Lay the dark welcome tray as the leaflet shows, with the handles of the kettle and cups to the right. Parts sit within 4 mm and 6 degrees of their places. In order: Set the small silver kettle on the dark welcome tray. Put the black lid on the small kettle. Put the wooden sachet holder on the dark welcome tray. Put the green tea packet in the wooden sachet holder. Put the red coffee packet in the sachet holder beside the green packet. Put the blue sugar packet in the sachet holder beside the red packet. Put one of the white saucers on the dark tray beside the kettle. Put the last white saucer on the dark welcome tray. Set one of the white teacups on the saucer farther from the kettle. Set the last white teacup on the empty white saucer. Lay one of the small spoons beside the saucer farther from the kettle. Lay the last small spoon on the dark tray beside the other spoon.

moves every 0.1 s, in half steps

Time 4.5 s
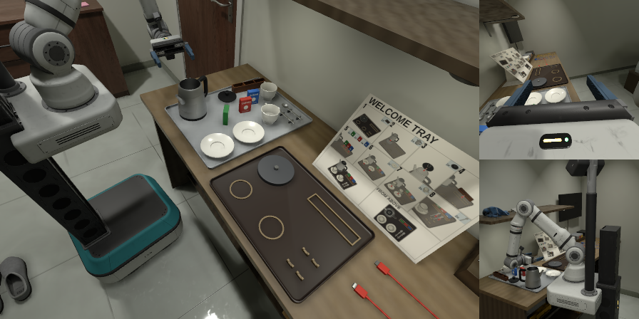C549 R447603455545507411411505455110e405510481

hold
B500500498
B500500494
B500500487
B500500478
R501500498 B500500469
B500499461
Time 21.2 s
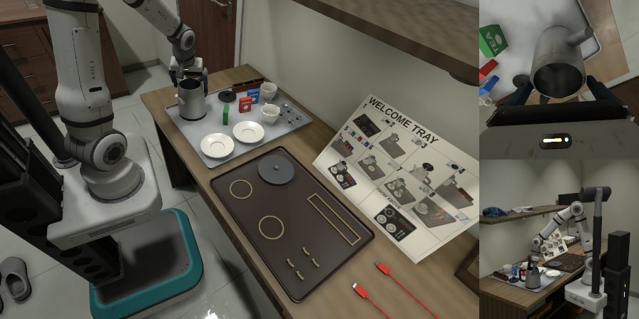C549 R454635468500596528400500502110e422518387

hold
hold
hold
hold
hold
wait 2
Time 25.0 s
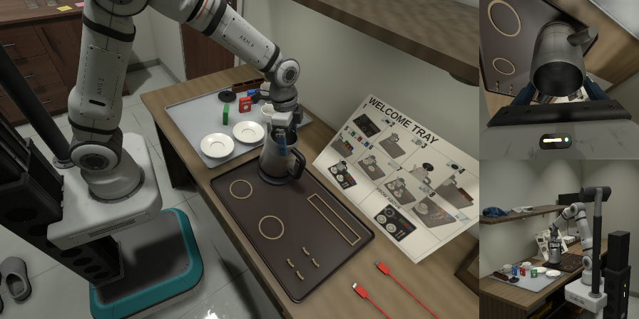C549 R542628384526596487542501591093e449523372

R502506500500494498500
R500508500
R500508498
R500506500
R498506500
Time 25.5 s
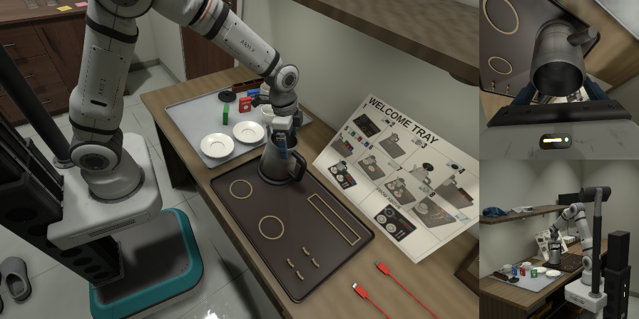C549 R543631384527595488540500592093e450524372

R498506500
R500504500
R498502500
R500496500
hold
hold
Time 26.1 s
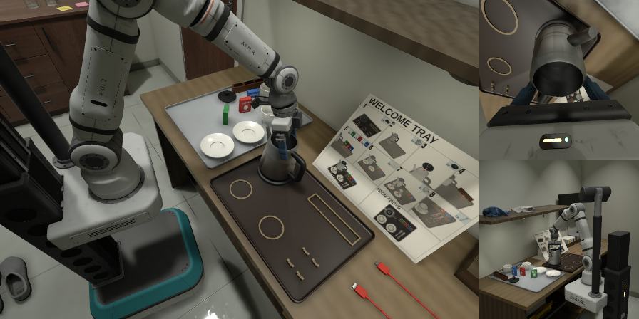C549 R543632384527595488540500592093e451524372

hold
R498496500
hold
R498500500500500500517
hold
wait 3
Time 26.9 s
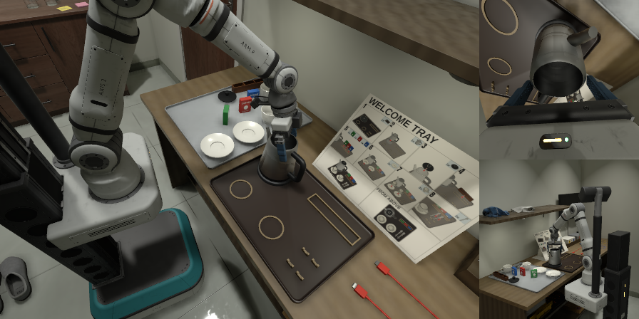C549 R543632384528595488540500592110e451524372

hold
R496488500
R492476502
R488468507500500498500
R486466511500498498500
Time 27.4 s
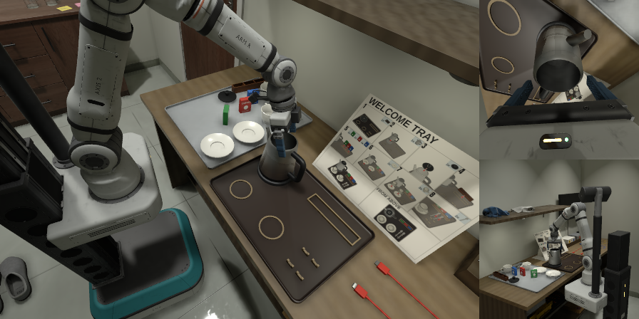C549 R541626385528595488540500592110e447522371

R483466519500494498500
R477468531502490496500
R466470550502482494500
R455474568502474496500
R446482591502462498500
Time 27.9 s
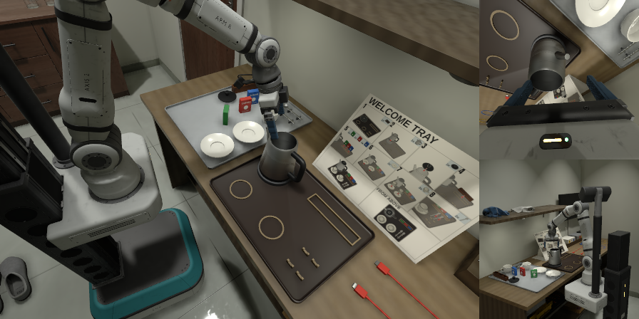C549 R532618398533594494523498597110e436519372

R441490607502454498460
R437502615502450498460
R437510615502448500460
R441520615502448502500
R441524615500450502460
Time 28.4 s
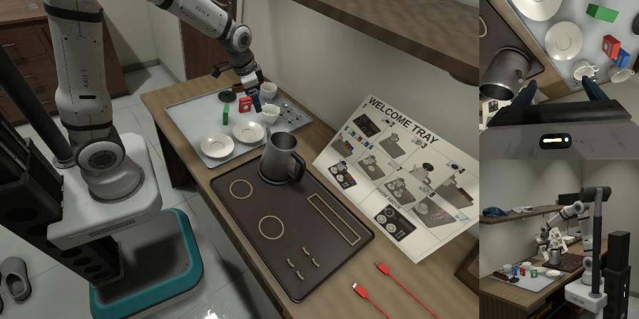C549 R517620426533594510481497598091e429517375

R441528617500450500460
R441528617500450500460
R441530615502452500467
R443530615502452498500
R445534615502454498500
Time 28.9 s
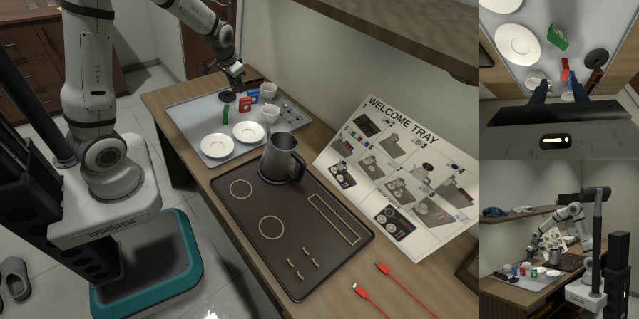C549 R499628460526593524436498577042e432520386

R447538615500456498500
R453548608500458498500
R463554602500464498500
R474560583498474500500
R485560563498482500500
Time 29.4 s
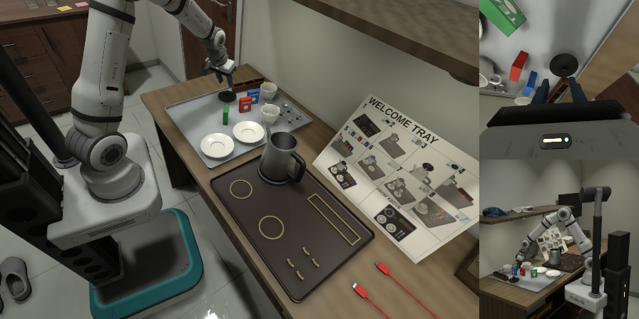C549 R488642486519594530415500553040e437528404

R496550538498490502500
R503538520
R502522508498500502500
hold
hold
R500498500
